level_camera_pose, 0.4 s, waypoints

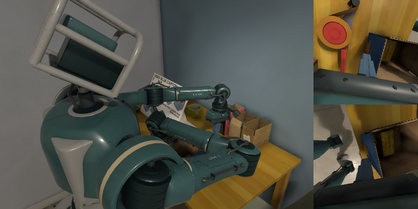R 1 600 666, 16 97 18, 85 -23 48, 0. L 234 601 803, -11 98 -15, -86 -18 -48, 0. Base. Camera 756, -3 46 88, 100 7 0
R500650416516597518585477548000 L559650451489598485414482452000 B500500500

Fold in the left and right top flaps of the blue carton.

R506650420515597518585478548000 L552651447488598484414482453000
